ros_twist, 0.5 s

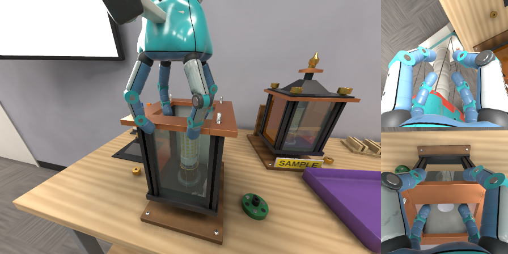R 335 65 1008, 2 1 -100, 76 65 3, 67, tips 0 -41 123, 41 0 123, 0 40 123, -40 0 123. L 271 329 1093, -1 2 -100, 98 17 0, 35, tips 0 24 123, 24 0 123, 0 -25 123, -24 0 123. Base. Head 10 24. Camera 168 16 1073, 90 16 -41, 18 -98 0

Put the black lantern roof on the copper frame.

right_twist: {linear: {x: -0.019, y: -0.124, z: 0.086}, angular: {x: 0.00, y: 0.00, z: 0.00}}
right_gripper: {position: 0.078}
right_thumb: {thumb_x: 0.000, thumb_y: 0.000, thumb_z: 0.000}
right_index: {index_x: -0.001, index_y: 0.000, index_z: -0.002}
right_middle: {middle_x: 0.000, middle_y: -0.004, middle_z: 0.001}
right_ring: {ring_x: 0.005, ring_y: 0.000, ring_z: -0.001}
left_twist: {linear: {x: 0.147, y: -0.009, z: -0.109}, angular: {x: 0.00, y: -0.01, z: -0.13}}
left_gripper: {position: 0.036}
left_thumb: {thumb_x: 0.000, thumb_y: 0.000, thumb_z: 0.000}
left_index: {index_x: 0.000, index_y: 0.000, index_z: 0.000}
left_middle: {middle_x: 0.000, middle_y: 0.000, middle_z: 0.000}
left_ring: {ring_x: 0.000, ring_y: 0.000, ring_z: 0.000}
cmd_vel: {linear: {x: 0.000, y: 0.000}, angular: {z: 0.000}}
head: {pan: 0.00, tilt: 0.00}
